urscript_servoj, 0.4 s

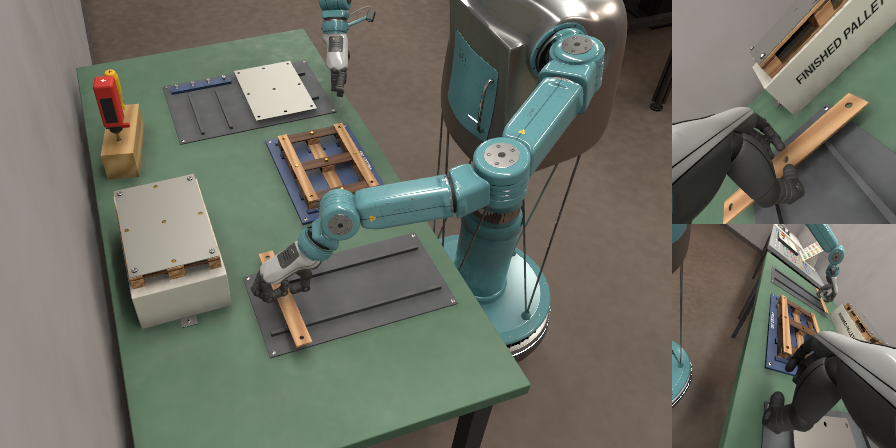R joints 85 73 -90 129 89 -46 -11, 376 -201 64, -6 3 -100, 43 90 0, 21, tips 17 22 106, 17 72 108, 6 44 74. L joints 85 40 -86 55 72 -45 21, 690 355 28, 0 0 -100, -100 0 0, 14, tips 18 -26 107, 18 -65 108, 7 -44 70. Torso joints 291. Base. Camera 864 1145 1016, -24 -67 -70, -94 33 0
servoj([1.4820, 1.2789, -1.5785, 2.2534, 1.5620, -0.8100, -0.2003]) # right
rq_move(199) # right
set_thumb([0.017, 0.022, 0.106]) # right
set_index([0.017, 0.072, 0.108]) # right
set_middle([0.006, 0.044, 0.074]) # right
servoj([1.4820, 0.6976, -1.5025, 0.9550, 1.2548, -0.7898, 0.3624]) # left
rq_move(219) # left
set_thumb([0.018, -0.026, 0.107]) # left
set_index([0.018, -0.065, 0.108]) # left
set_middle([0.007, -0.044, 0.070]) # left
set_torso([0.291])
set_base([0.000, 0.000, 0.0000])

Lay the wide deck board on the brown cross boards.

servoj([1.4832, 1.2793, -1.5778, 2.2541, 1.5625, -0.8112, -0.1995]) # right
set_thumb([0.017, 0.021, 0.107]) # right
set_index([0.017, 0.073, 0.108]) # right
servoj([1.5467, 0.7772, -1.5769, 1.4466, 0.9984, -0.9597, 0.8565]) # left
rq_move(255) # left
set_thumb([0.017, -0.029, 0.105]) # left
set_index([0.019, -0.059, 0.105]) # left
set_middle([0.007, -0.044, 0.066]) # left
set_base([0.000, 0.000, 0.0001])
